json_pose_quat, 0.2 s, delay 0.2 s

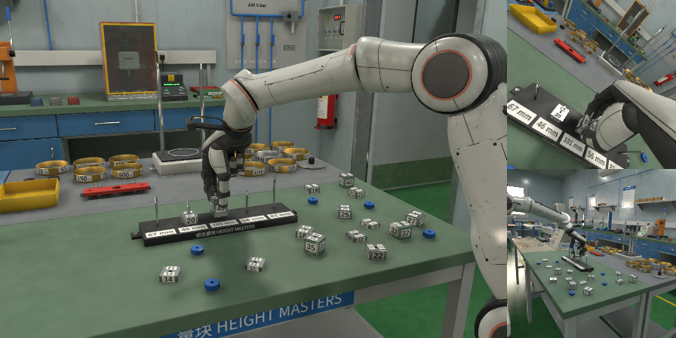R 690 242 855, -2 0 -100, 100 0 -2, 30, tips 22 39 177, 34 91 178, 9 90 177, -14 61 79, -31 59 72. Base. Camera -243 532 1219, 89 -36 -29, -38 -93 1
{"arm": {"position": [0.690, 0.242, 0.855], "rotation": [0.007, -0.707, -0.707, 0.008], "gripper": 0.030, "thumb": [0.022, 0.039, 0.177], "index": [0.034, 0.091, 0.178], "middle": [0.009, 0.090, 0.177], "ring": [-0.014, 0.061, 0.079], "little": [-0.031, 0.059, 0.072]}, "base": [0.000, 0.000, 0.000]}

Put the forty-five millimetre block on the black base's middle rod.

{"arm": {"position": [0.691, 0.242, 0.846], "rotation": [0.006, -0.708, -0.706, 0.007], "gripper": 0.035, "thumb": [0.022, 0.036, 0.177], "index": [0.034, 0.094, 0.178], "middle": [0.009, 0.093, 0.178], "ring": [-0.015, 0.061, 0.079], "little": [-0.030, 0.059, 0.073]}}
